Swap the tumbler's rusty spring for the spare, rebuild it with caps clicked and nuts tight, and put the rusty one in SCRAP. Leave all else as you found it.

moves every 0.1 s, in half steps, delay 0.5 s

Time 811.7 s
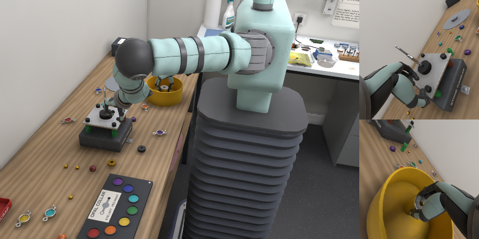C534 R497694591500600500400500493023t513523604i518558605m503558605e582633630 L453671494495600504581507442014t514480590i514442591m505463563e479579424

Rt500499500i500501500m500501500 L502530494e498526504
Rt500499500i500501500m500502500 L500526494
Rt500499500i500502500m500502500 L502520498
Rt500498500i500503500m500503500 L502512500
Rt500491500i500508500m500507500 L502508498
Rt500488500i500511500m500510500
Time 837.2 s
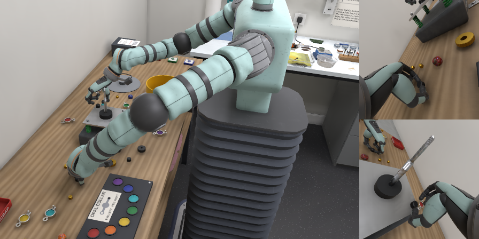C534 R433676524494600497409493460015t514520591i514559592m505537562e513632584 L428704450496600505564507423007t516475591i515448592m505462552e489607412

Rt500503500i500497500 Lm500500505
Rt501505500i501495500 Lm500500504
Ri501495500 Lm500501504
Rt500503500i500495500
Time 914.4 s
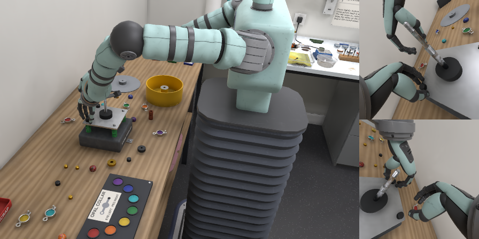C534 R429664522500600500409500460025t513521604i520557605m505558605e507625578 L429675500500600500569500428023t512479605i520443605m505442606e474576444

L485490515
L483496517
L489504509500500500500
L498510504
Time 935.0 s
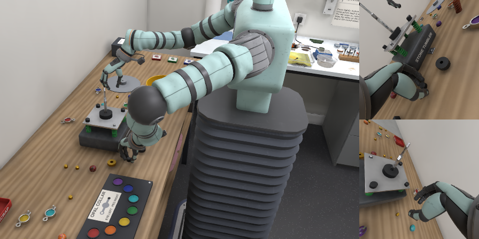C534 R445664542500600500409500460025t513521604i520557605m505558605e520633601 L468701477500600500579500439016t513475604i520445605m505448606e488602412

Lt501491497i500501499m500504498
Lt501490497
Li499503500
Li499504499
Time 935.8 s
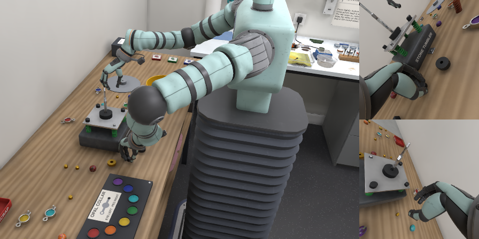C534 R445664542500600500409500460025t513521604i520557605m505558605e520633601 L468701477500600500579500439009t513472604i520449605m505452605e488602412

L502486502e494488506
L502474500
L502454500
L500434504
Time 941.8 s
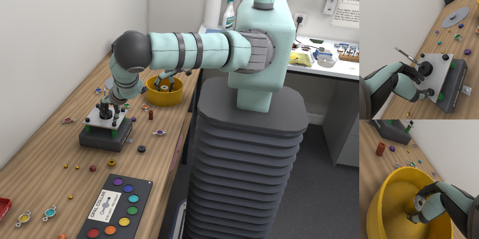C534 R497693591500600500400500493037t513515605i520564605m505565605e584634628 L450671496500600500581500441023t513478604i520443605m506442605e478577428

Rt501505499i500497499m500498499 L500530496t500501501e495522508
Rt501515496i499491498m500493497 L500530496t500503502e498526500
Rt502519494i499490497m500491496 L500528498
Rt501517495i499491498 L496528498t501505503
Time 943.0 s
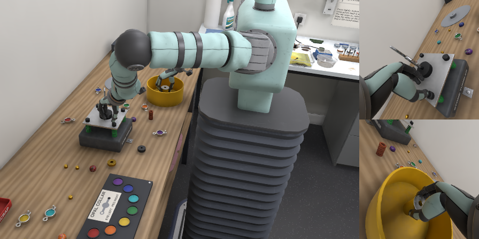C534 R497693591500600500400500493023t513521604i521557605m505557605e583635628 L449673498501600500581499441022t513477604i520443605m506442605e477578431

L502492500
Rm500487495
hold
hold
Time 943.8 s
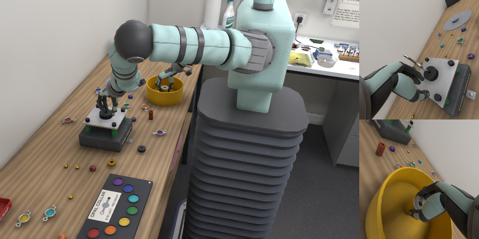C534 R497693591500600500400500493023t513522604i520557605m505557605e583635628 L449664497500600500581500441024t512479605i520442605m506442605e478571429

hold
R502486498 L517498483
R500470498 L537498467e514496469
R498444496500498500500 L554496450
R497422490500496500500 L567496441
R488410473500494500500 L565498441
R475406456500492500500 L554498448
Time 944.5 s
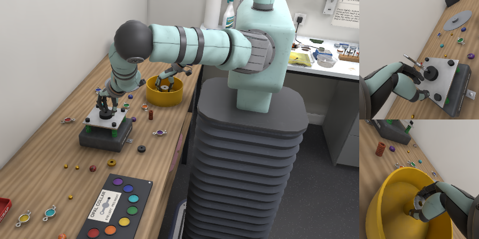C534 R497693591500600500400500493023t513522604i520557605m505557605e584635628 L449665497500600500581500441024t512479605i520442605m506442605e478571429

R464412443500490500500 L541500463
R457420435500490500500 L528500474
R453428430500492500500 L517498483
R453434426500490500500 L513502489t500503500i500497500m500497500
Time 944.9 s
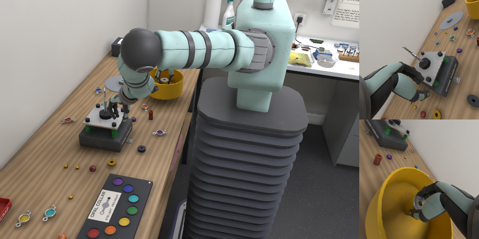C534 R496681590500600500400500491023t513522604i520557605m505557605e582630632 L461664486500600500581500441024t512479605i520442605m506442605e483571418

R454438422500490500500 L497516488498498498500t500508500i500492500m500492500
R452440420500492500500 L479536486496496496500
R450444420498492502500 L463556483494494494500e476522528
R448448420498490502500 L453570483495494492500
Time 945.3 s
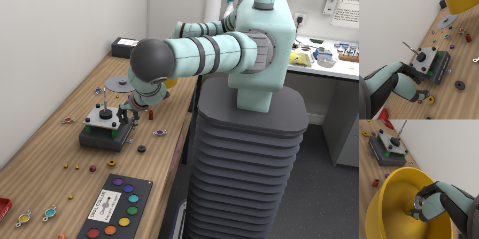C534 R487663577500600500401500484023t513522604i520557605m505557605e566629632 L469664479500600500581500441024t512479605i520442605m506442605e489573408

R448452420500490500500 L451568482495494492500
R448452418500490500500 L459558483494494494500
R450454416498490502500e425480426 L471544488496496496500
R450458414498492502500 L482528493498496498500
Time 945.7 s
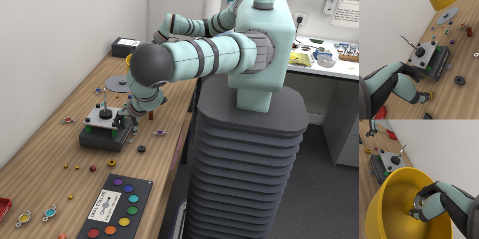C534 R476650559500600500403500478023t513522604i520557605m505557605e542629624 L466671476503600498582497443037t512485605i520435605m506435605e489575408

R448462414500492502500 L490516495
R446466416500490502500 L494510498498498500500
R446474416498490502500 L498504500
R450484422498492502500
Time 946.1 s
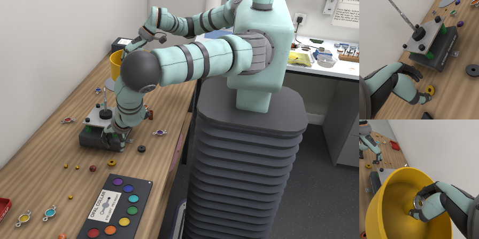C534 R464640541501600501405501470023t513522604i520557605m505557605e521624611 L456686472509599495584489447039t512487605i520435605m506434605e484582414

R460496439498494502500
R475508460
R489516483498498504500
R498516500
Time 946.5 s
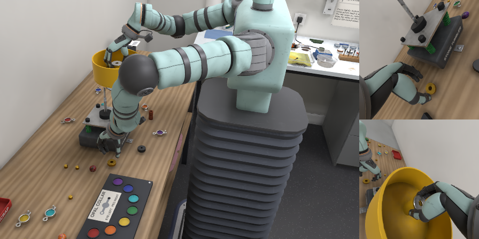C534 R452633521501600501407501464023t513522604i520557605m505557605e507618593 L454690471511599494585488448039t512487605i520435605m506434605e482585417

R502516504 L502496502
R504514504
R504512502
R502508502
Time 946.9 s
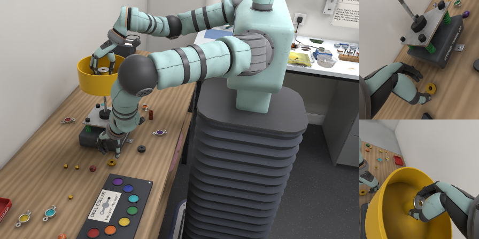C534 R444634509501600501408501460023t513522604i520557605m505557605e501614579 L453690470511599494585488448039t512487605i520435605m506434605e482585417

Rt502525491m500486494
hold
hold
hold
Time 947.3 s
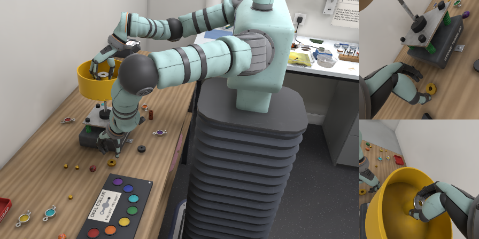C534 R443639509500600500409500459023t513522604i520557605m505557605e502616579 L453690471511599494585488448039t512487605i520435605m506434605e482585417

hold
hold
hold
hold
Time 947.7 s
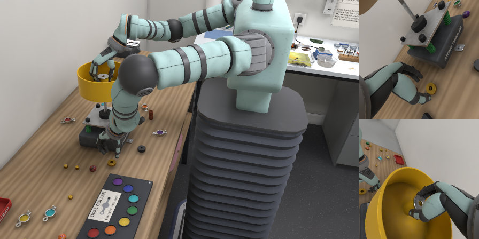C534 R443640509500600500409500459023t513522604i520557605m506557605e503617579 L453690471511599494585488448039t512487605i520435605m506434605e482585417

hold
L504496504
R506494502
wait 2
R502496502
R502498502
R504514502
R504530502500500502500
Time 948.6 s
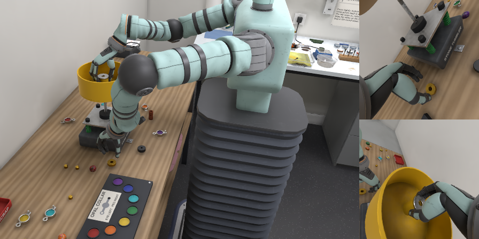C534 R443640509500600500409500459023t513522604i520557605m506557605e503617579 L453690471511599494585488448039t512487605i520435605m506434605e482585417

R504530502
R504522502
R504514502
R504510500
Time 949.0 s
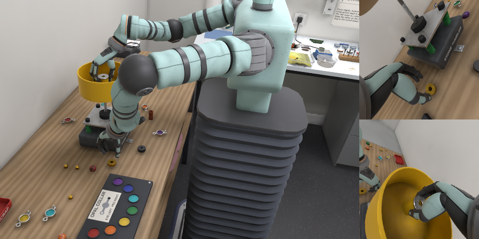C534 R443641509500600500409500459023t513522604i520557605m506557605e503617579 L453690471511599494585488448039t512487605i520435605m506434605e482585417

hold
hold
hold
R502514502t502522492i498489497m499487494 L504516500
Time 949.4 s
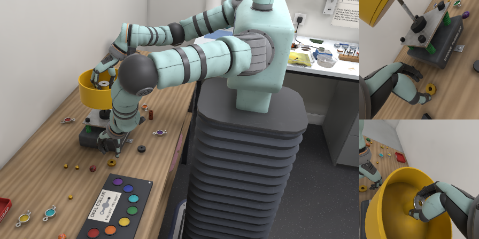C534 R444648509499600500409499460023t513522604i520557605m506557605e505621580 L453690471511599494585488448039t512487605i520435605m506434605e482585417

R502532502t502520494i499490498m499488495 L504534498
R504540502t501519494i499491498m499489495 L502536498
R504540502t501518495 L504528500e497526510
R504534502t501517495i498492498m500490496 L504518502
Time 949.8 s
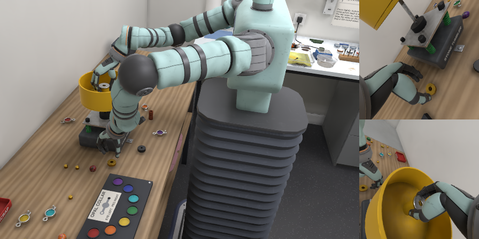C534 R444649509499600500409499459023t513522604i520557605m506557605e505622580 L453690471511599494585488448039t512487605i520435605m506434605e482585417

R502524502m500491496 L502512502t500496500i500503500m500503500
R504516502i499493498 Lt500493500i500505500m500505500
R504510502t500513497i499495499m500493498 Li500505500
R502504502t500504499i500498499m500498499 Lt500495500i500505500m500505500
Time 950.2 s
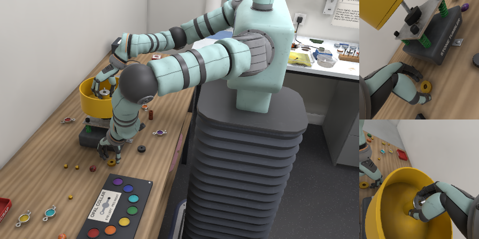C534 R444657509499600500409499459023t514521604i521557605m505557605e507625579 L454697470511599494585488448039t512487605i520435605m506434605e482591418

Rt500499500i500501500m500501500 Lt500496500i500505500m500505500
Rt500499500i500501500 Lt500496500i500505500m500505500
Rt500498500i500502500m500501500 Lt500499500i500501500m499500500
Rt500498500i500502500m500502500 Lt501493498i500502499m500502499
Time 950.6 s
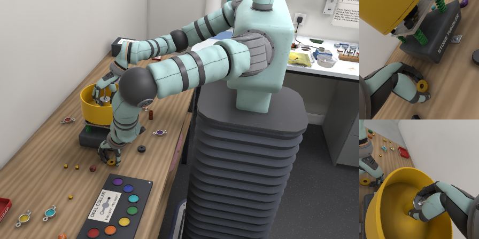C534 R444663509499600500409499459023t514521604i520557605m505557605e509628579 L454700471511599494585488448032t512482605i520438605m506438605e482594419

Rt500495500i500505500m500506500 Lt501487496i499505498m500505498
Rt500490500i500510500m500511500 Lt502483495i499507498m500508497
Ri499510500 Li499508498
Rt499494500
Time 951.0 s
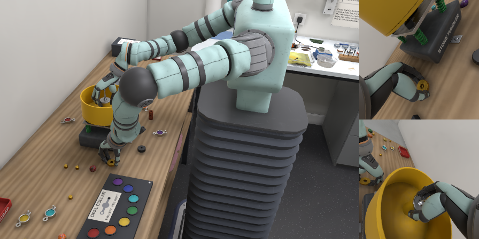C534 R443664509499600500409499459027t514519605i521559605m505559605e509628579 L454700471511599494585488448025t512480605i520443606m506442605e482594419

Lt501486496
hold
R504494500
R504478502
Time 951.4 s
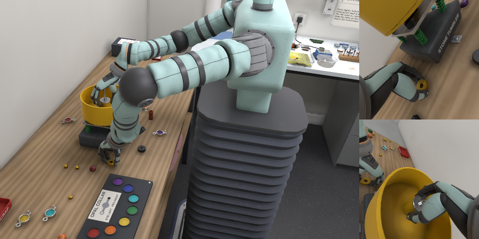C534 R443664509499600500409499459042t513512605i521566606m505567605e509628579 L454700471511599494585488448022t513477604i520443605m505442605e482594419

R502458502
R502440502
R504430502
R504432502
R502442502
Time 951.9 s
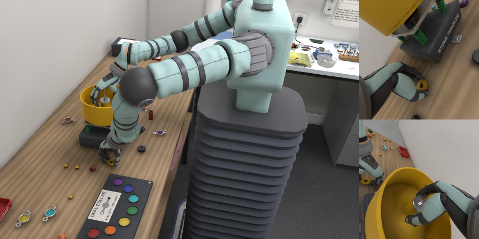C534 R444664509499600500409499459050t513508605i520571605m505570605e509628579 L454700471511599494585488448022t513477604i520443605m505442605e482594419

R502456500
R502468500
R504476502
R504484502
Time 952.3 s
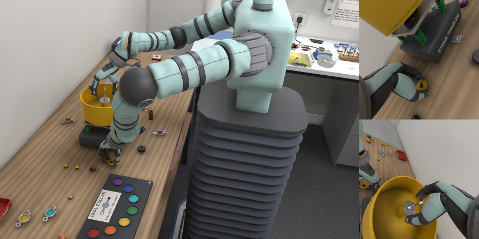C534 R444652509499600500409499459050t513508605i520571605m505570605e506624579 L454700471511599494585488448022t513477604i520443605m505442605e482594419

R502490502
hold
hold
hold
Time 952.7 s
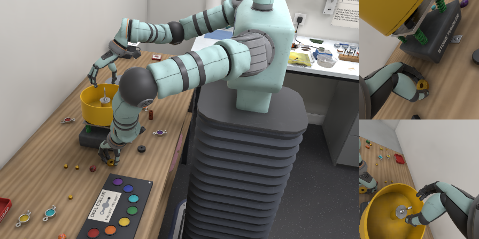C534 R444642509499600500409499459050t513508605i520571605m505570605e504619579 L454700471511599494585488448022t513477604i520443605m505442605e482594419

hold
hold
hold
R517496517 L502486500
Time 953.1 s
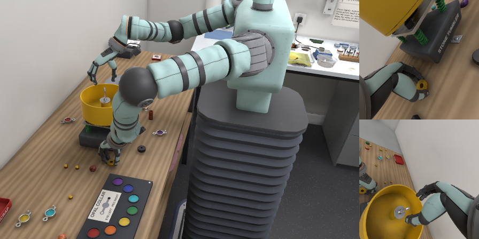C534 R443641509499600500409499459050t513508605i520571605m505570605e504618579 L454700471511599494585488448022t513477604i520443605m505442605e482594419

R533496537 L502470500
R550496556 L504450504500502500500
R561498569 L504430504500504500500
R565498577500500498500 L502412506500506500500
R566498579 L499400510500506500500
R569498577 L499396516498506500500
R567498575 L496396522498508500500e514420503
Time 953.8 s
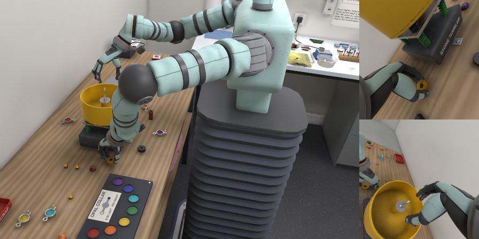C534 R448640514498600500409499460050t513508605i520571605m505570605e505620583 L454696470510599494585488448022t513477604i520443605m505442605e482592418

R559498569 L494398532500508498500e516438501
R550498558 L493400542500508498500e514444507
R537498543500500496500 L490408551500508500500e507448519
R528498530 L487418561500508500500e497458534
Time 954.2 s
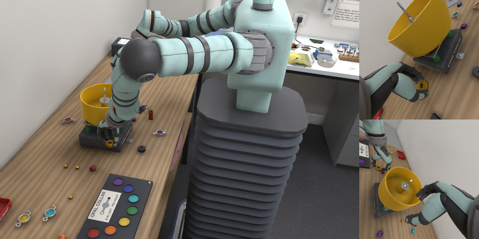C534 R462640531498600500409498460050t513508605i520571605m505570605e514624600 L453676472510599493583488445022t513477604i520443605m505442605e483576416

R519498519 L483428573500508500500e490460551
R511498513 L480440581500508500500e485464567
L480458587500508500500e480478575
R504498502 L482476587500506500500e478494575
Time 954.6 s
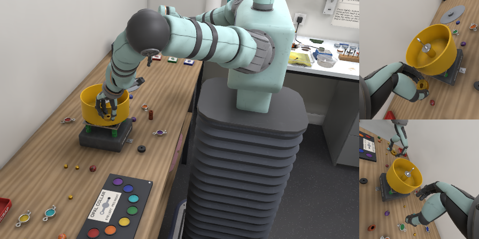C534 R474640545499600499409499459050t513508605i520571605m505570605e525625615 L452655480510599493579488440022t513477604i520443605m505442605e487561417

L487498567502504500500e479508561
R502496498 L493512544502504500500e483516541
L497516518e488516521
L500518502e491518507
